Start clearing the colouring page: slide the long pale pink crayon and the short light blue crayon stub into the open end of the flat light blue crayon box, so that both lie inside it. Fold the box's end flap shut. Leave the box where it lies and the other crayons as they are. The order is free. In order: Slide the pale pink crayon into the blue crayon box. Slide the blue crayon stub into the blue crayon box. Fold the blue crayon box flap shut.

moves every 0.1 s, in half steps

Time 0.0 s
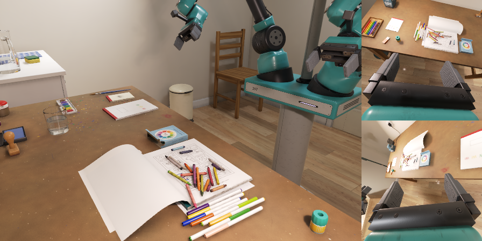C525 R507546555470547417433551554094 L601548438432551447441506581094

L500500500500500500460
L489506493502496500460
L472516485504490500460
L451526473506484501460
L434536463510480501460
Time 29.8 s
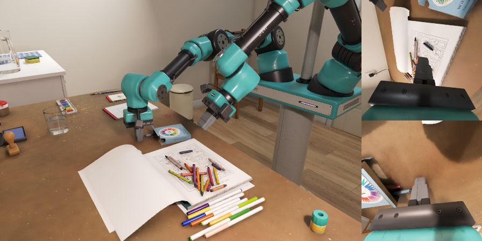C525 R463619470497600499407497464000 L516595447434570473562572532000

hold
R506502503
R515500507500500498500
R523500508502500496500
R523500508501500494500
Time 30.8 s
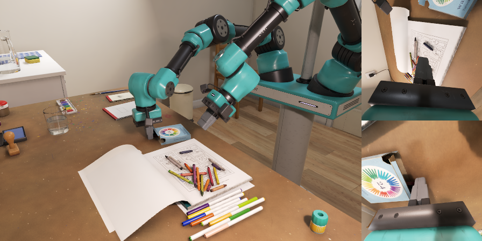C525 R473619474504600502407505463000 L516596447434570473562572532000

R519500508502500496500
R513500505
R504500502
hold
hold
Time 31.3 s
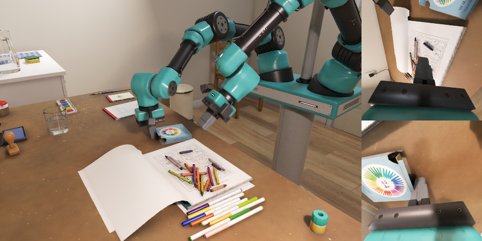C525 R475618475506600502407506463000 L516596447434570473562572532000

R491490495498500498500 L492506517500504500500
R485478491492500499500 L482514538500508500500
R487464489480502498500 L477520551500508500500
R493452487470502499500 L475520553500510502500
R497448488468502499500 L472520557502510502500
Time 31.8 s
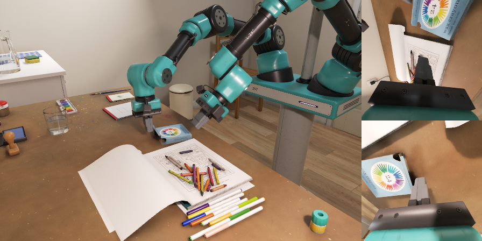C525 R472610472507599485407501464000 L511600459431569479564572527000

R501452490470502499500 L472520557502510500500
R510468495480500498500 L477524551500510500500
R522482504488500499500 L479524546500508500500
R537494512 L485524534500506500500
R548498517 L490524521
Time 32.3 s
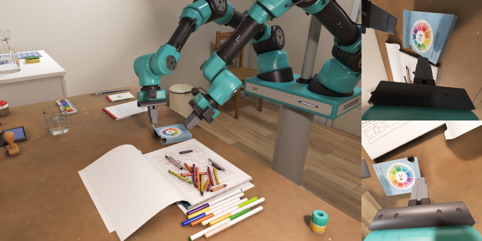C525 R479604473507596472407497465000 L505606471430570484566572523000

R540508514 L493526513
R523516510 L495526511
R511526505 L496516504
R502528502
R500520502 L500500500
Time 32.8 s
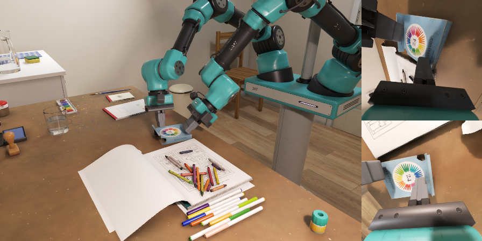C525 R484609475508596472407497465000 L504611472430570484566572523000

R500508500
hold
R500500500
hold
L500504500
L500506500
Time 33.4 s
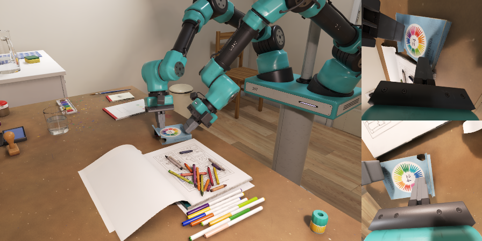C525 R484609475508596472407497465000 L504611473430570484566572523000

L500508500
L500508500
L500508500
L500506500
L500500500
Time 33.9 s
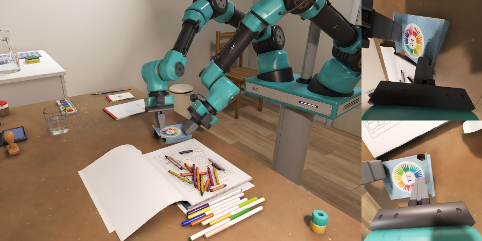C525 R484609475508596472407497465000 L504612473430569484566572523000

hold
hold
L500500500
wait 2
R492500497 L500502500
R481500492 L500506500
R477502490
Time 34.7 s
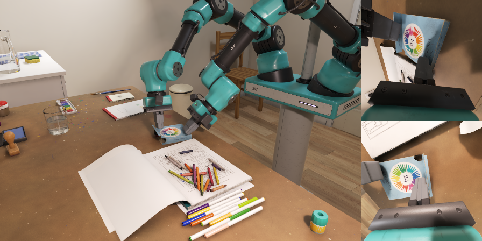C525 R482609474508596472407497465000 L504612473430569484566572523000

R477502492
R477504492
R479506490
R481508490
R481510492
